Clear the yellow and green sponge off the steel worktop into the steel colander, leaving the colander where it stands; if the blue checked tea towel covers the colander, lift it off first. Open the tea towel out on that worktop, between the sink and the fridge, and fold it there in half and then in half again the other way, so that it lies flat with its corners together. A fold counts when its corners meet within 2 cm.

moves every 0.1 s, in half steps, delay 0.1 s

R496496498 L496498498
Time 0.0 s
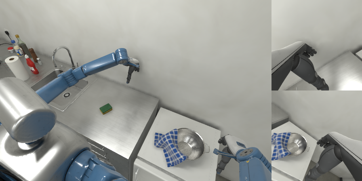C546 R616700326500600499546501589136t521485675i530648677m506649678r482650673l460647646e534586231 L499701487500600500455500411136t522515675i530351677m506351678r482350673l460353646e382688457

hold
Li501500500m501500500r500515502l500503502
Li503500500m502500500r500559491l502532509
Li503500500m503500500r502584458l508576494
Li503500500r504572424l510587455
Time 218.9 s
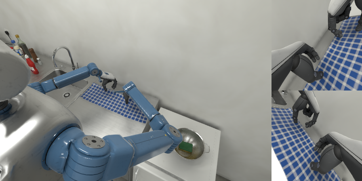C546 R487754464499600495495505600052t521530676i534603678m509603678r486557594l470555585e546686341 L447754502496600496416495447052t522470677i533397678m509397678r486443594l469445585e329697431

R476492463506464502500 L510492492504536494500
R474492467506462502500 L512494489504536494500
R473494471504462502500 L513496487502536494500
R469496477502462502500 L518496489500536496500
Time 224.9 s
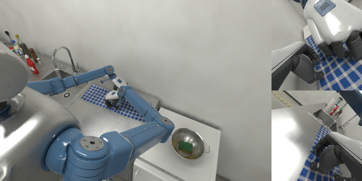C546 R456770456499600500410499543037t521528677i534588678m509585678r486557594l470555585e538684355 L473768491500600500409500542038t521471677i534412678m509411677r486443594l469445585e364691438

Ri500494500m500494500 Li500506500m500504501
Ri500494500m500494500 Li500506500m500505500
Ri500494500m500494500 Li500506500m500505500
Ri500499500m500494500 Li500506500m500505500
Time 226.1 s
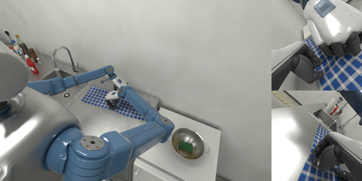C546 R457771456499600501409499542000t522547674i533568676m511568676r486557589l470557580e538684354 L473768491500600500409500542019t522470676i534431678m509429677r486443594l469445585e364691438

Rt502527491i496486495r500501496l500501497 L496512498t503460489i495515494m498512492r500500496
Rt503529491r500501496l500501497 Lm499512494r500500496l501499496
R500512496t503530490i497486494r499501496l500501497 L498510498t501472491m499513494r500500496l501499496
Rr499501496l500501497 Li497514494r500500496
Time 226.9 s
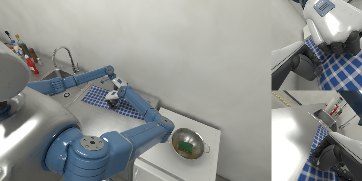C546 R456771456499600501409499542000t522546675i533566677m511567677r486559580l469559573e538684355 L473768491500600500409500542000t526453675i534434677m511434676r486442584l470442576e365691438

R496512496 L500512496
Lr499498498l500499498
Ll500499499
L500512496r500498499
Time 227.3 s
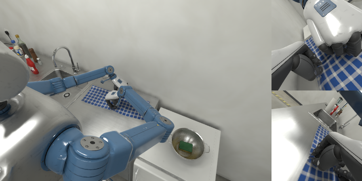C546 R456771456500600501409499542000t522546675i534566677m511567677r486561579l469560572e538684355 L473768491500600500409500542000t526454675i534434676m510435676r486440580l469441573e365691438

R496512496 L500512494r500498499
hold
R496512496 L500512496
R496512496 L502512496m497511493
L502512494
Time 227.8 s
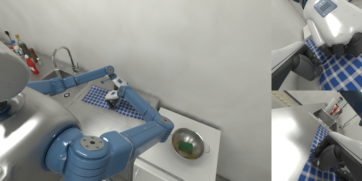C546 R456771457500600501409500542000t522546675i534566677m511567677r486561579l469560572e537684355 L473768491500600500409500542000t526454675i534434676m510435676r486439580l469440572e365691438

R496512496
R496512496
L500510498
hold
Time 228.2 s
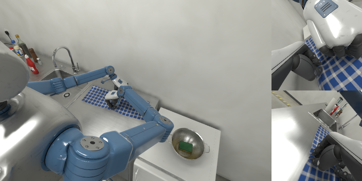C546 R456771457500600501409500542000t522546675i534566677m511567677r486561579l469560572e537684355 L474768490500600500409500542000t525454675i534435676m504436675r486439580l469440572e365691438

hold
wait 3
R496496494 L500496498e502494504
R496482494 L500480498
R498466496 L498464498
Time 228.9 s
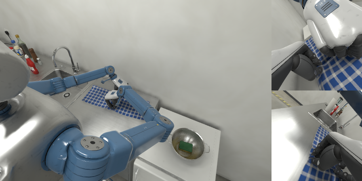C546 R455770457500600501409500542000t522547675i534566677m511567677r486561579l469560572e537684355 L474768490500600500409500542000t525453675i534435676m504436675r486439580l469440572e365691439

R498454496e508478510 L498452496
R498450492 L498448496
R498450492 L500448496
R498446494498502500500 L502444496
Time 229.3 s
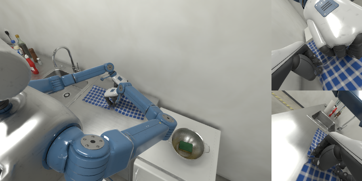C546 R455760456499600501409499542000t522547675i534566677m511567677r486561579l469560572e542679355 L474757490501600500409501542000t525453675i534435676m504436675r486439580l469440572e361689441

R496440494 L502438494500504500500
R496436494500504500500 L502434494
R496438492 L502436494500504500500
R496450492 L500446494
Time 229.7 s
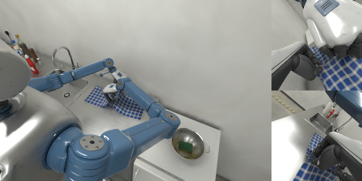C546 R454748456499600501410499544000t522547675i534566677m511567677r486561579l469560572e544675356 L474746489501600500410501544000t525453675i534435676m504436675r486439580l469440572e359686442

R498464492498502500500e504482510 L500458494498502500500
R498480494 L500476498
hold
hold
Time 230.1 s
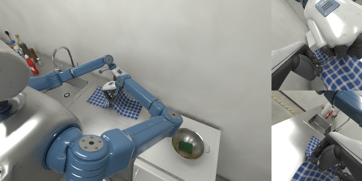C546 R454742455500600500411499545000t522547675i534566677m511567677r486561579l469560572e546671356 L474740488501600499411501545000t525453675i534435676m504436675r486439580l469440572e358684444

hold
hold
R498480492 L500478494
R498460490 L500458492
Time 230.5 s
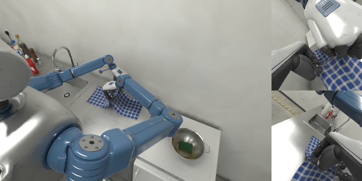C546 R454742455499600500411500545000t522547675i534566677m511567677r486561579l469560572e546671356 L474740488501600499411501545000t525453675i534435676m504436675r486439580l469440572e358684444

R497434486 L499430488
R499418482 L499414484e501468520
R499406480 L501402484
R497402480e516456509 L501398482
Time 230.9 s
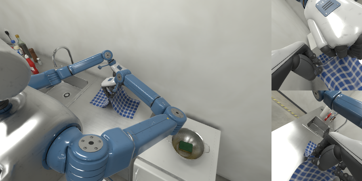C546 R454727453499600501411499545000t522547675i534566677m511567677r486561579l469560572e549666356 L474725485501600500411501545000t525453675i534435676m504436675r486439580l469440572e356680446

R495402480e516454509 L501398482
R499400480e514454509 L503396484
R503402478e514454507 L507398482
R509404474 L513400475
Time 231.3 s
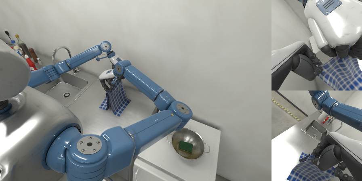C546 R454706449499600501411499546000t522547675i534566677m511567677r486561579l469560572e554657357 L475704482501600500411501545000t525453675i534435676m504436675r486439580l469440572e355674450

R526414467 L531410469
R546428458 L550422462
R568452451 L570446455
R582472450 L584468450
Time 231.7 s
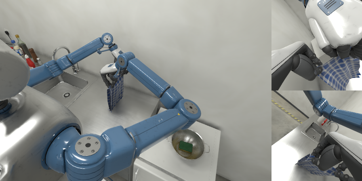C546 R461689443500600501411499545000t522547675i534566677m511567677r486561579l469560572e560648353 L482687475501600499411501545000t525453675i534435676m504436675r486439580l469440572e361667453

R588490450 L590486450
R588498452e539492426 L590494452
R588502452e536490424 L588496454
R586500452e531492426 L586494454
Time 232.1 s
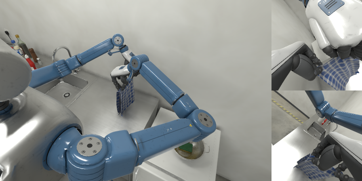C546 R480687433499600501411499545000t522547675i534566677m511567677r486561579l469560572e569646337 L501685465500600498411501545000t525453675i534435676m504436675r486439580l469440572e377664452

R584500452e527494427 L586496454
R584500452 L586494454
R586500452 L584496454
R586500454 L584498454
